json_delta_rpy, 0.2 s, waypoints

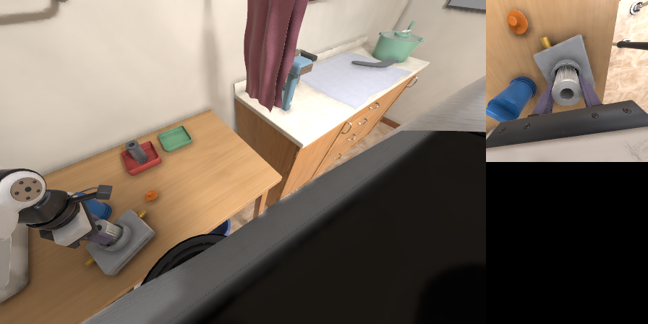R 529 214 113, 0 0 -100, -97 -25 0, 47. Base. Camera 234 -39 561, 53 -32 -79, -52 -85 0

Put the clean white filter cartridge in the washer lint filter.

{"arm": {"grip": 0.60}}
